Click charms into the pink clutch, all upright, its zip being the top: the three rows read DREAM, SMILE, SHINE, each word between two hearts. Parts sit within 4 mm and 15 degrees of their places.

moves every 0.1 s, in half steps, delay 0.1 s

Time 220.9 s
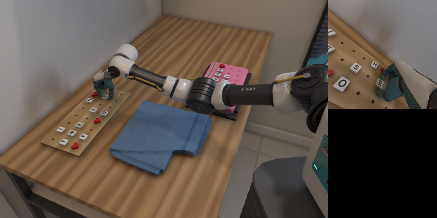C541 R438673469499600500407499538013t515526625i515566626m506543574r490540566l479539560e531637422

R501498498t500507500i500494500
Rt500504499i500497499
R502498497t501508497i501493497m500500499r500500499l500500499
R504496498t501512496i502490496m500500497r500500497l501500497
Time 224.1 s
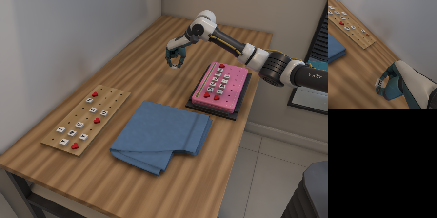C541 R515655500499600500404499528010t515529625i515564626m507545563r490543556l478542551e595627446

B442513467
B446512470
B454511475
B464508480
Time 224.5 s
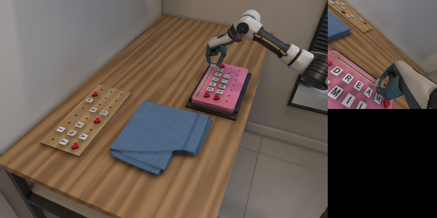C541 R556654504499600500407499537010t515529625i515564626m507545563r490543556l478542551e631628443

B476505486
B489502494
hold
hold
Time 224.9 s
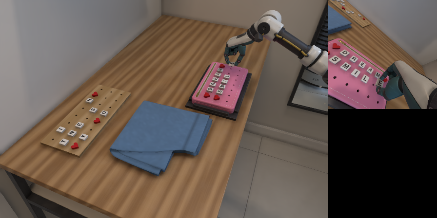C541 R571654504499600500408498540010t515529625i515564626m507545563r490543556l478542551e647628440

hold
hold
hold
hold
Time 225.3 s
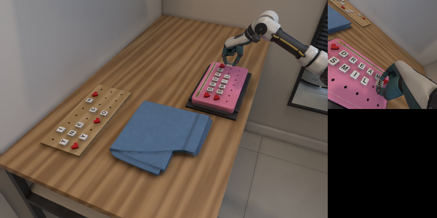C541 R570655505499600500408499540010t515529625i515564626m507545563r490543556l478542551e647628440

hold
hold
R502520497
R502542497500500503500
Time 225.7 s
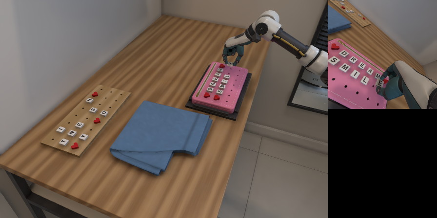C541 R570656505499600500408499540010t515529625i515564626m507545563r490543556l478542551e647628440

R502542497
R503522500
hold
R502500497
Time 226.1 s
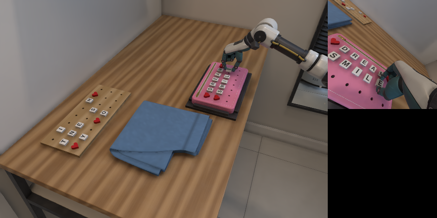C541 R570662505498600500408498540010t515529625i515564626m507545563r490543556l478542551e649630440

hold
hold
hold
R504498495
R504500495
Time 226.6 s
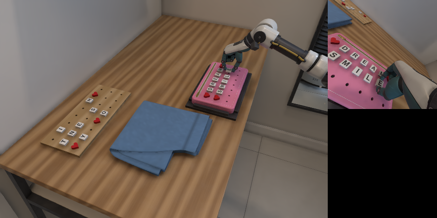C541 R570663505498600500408498540010t515529625i515564626m507545563r490543556l478542551e649630440

R504502495
R502504497500500500500
R502506497
R502504497
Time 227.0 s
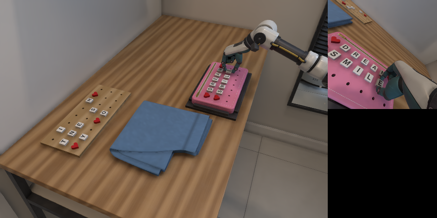C541 R570665505498600500408498540010t515529625i515564626m507545563r490543556l478542551e649631439

Rt500509498i502489497
hold
hold
Rt500505499i500495499
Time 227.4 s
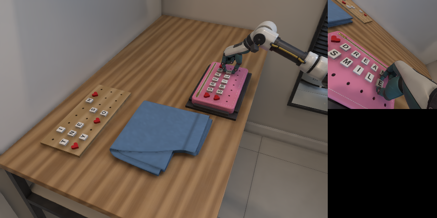C541 R570665505498600500408498540010t514529625i516563626m507545563r490543556l478542551e649631439

Rt501500500i499500500
Rt500498500i499502500
Rt501496500i500504500
Rt500494499i500507499m500500502r500499502l500499501
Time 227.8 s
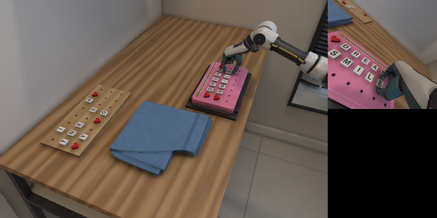C541 R570665505498600500408498540014t514527625i515566626m507545563r490543556l478542551e649631439

Rt500496500i500505500m500498506r501496504l501497503
R502496497t500498500i500504500m500499506r500499505l500499504
Rt501500500m500500506r500499503l501499503
R500488497t501501500i500504500m500500502r500501505l501500506
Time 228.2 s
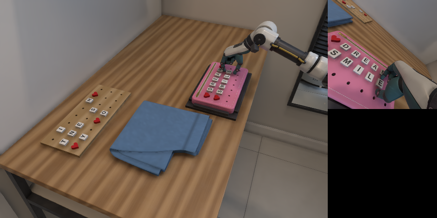C541 R570665505498600500408498540018t515523625i515568625m507544569r490541560l478540554e649631439

R501476496m500500502
R509470494500500500500m499500502
R526474492r500500502
R535486489501500498500i500499500m500499503
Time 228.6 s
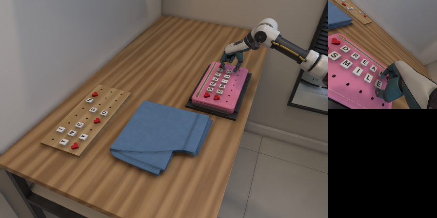C541 R571661504498600500408498540019t515524625i515572625m506544572r490541565l479540559e652629441

R535496489m500500502r500499501
R523502489m500500502r500499501
hold
R504498495498500499500
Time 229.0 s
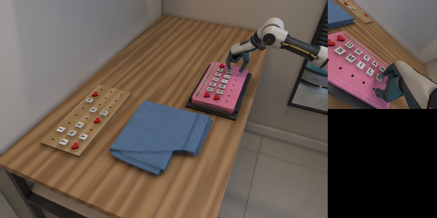C541 R576662503499600501408499540019t515523625i515571625m506544574r490540566l479540559e660626443

hold
hold
R504510495
R504524495
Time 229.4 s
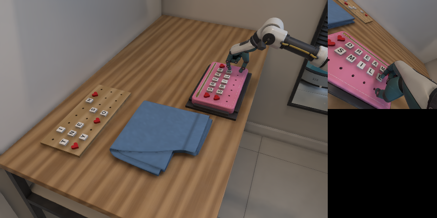C541 R576662503499600500408499540019t515524625i515571625m506544574r490540566l479540559e660626443

R504532495
R505536496
R505538496
hold
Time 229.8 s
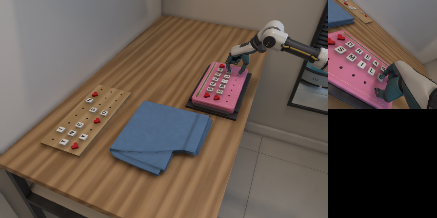C541 R576663503497600502408496540018t515524625i515570624m506544574r490540566l479540559e661627443

Ri500501502
hold
hold
R506502495i499502502
R505472496496502492500i499503502
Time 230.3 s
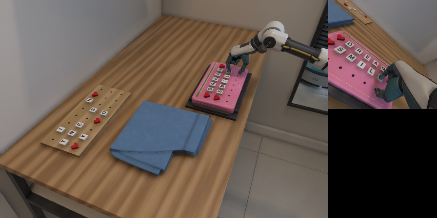C541 R576663503496600502408495540018t515523625i515569625m506544574r490540566l479540559e661627443

R502456497496506495500
R498448496500512497500
R498458493501520498500i500498499
R495472494501528498500
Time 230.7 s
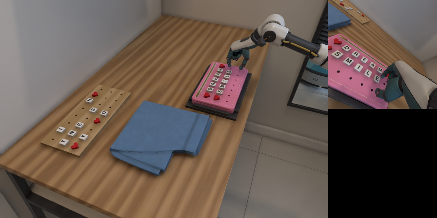C541 R575656503499600500412499547019t515523625i515571626m506544574r490540566l479540559e660625444

R492484497500532500500
R491494498500536500500
R491496498502538501500
R491498498500538500500
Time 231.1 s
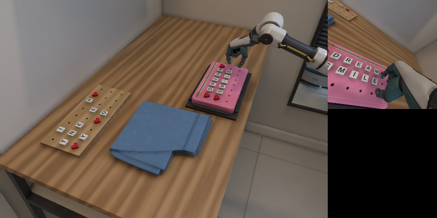C541 R573655503499600501425499566018t515524625i515570626m506544574r490540566l479540559e655629441

R491496498500538500500
R491496498500538500500
R491498498501538498500
R491498498501538498500
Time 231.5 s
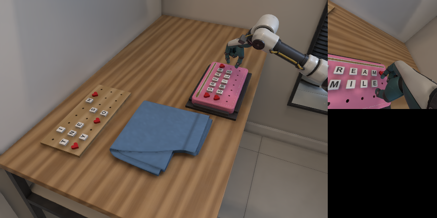C541 R571655504499600500445499583018t515524625i515570626m506544574r490540566l479540559e646634437

R491496498500538500500
R491496498500538500500
R491496498501536498500
R491498498501538498500
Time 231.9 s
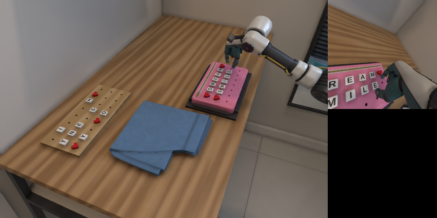C541 R569655504499600500465500594018t515524625i515570626m506544574r490540566l479540559e638636433

R491496498502538501500
R491496498502538501500
R491496498501534498500
R492496497501530498500
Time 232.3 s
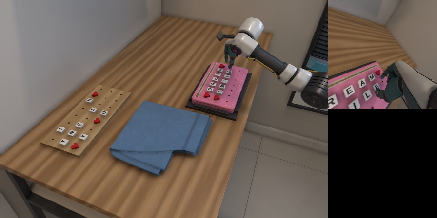C541 R567655504499600501490499599018t515524625i515570626m506544574r490540566l479540559e628635428

R494496498500524500500
R497496498500518500500
R500494497500510500500
hold
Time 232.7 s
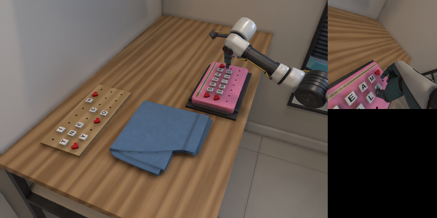C541 R566655504500600501506499600018t515524625i515570626m506544574r490540566l479540559e619631424

hold
hold
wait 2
B503498503
B509495508
